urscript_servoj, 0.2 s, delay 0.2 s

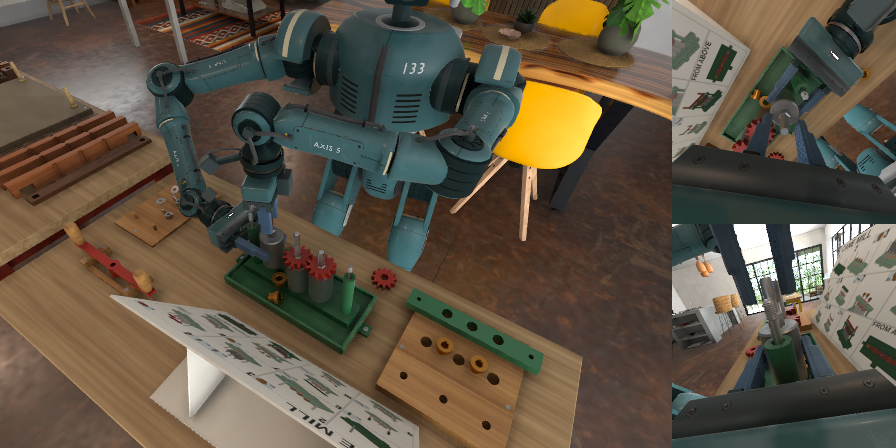R joints 68 58 -103 99 17 42 -135, 440 -99 910, 16 99 -1, 99 -16 1, 47. L joints 93 -4 -83 74 91 -98 4, 441 -97 986, 1 0 -100, -96 -28 0, 32. Torso joints 360. Base. Camera 846 181 1475, -66 -24 -72, -38 92 5
servoj([1.1866, 1.0162, -1.8004, 1.7336, 0.2959, 0.7387, -2.3539]) # right
rq_move(145) # right
servoj([1.6219, -0.0622, -1.4405, 1.2943, 1.5798, -1.7044, 0.0770]) # left
rq_move(181) # left
set_torso([0.360])
set_base([0.000, 0.000, 0.0000])

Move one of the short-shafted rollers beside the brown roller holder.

servoj([1.1812, 1.0158, -1.7966, 1.7332, 0.3011, 0.7433, -2.3615]) # right
rq_move(168) # right
servoj([1.5808, -0.0537, -1.4775, 1.3153, 1.5503, -1.6597, 0.0847]) # left
set_torso([0.362])
set_base([0.000, 0.000, -0.0001])
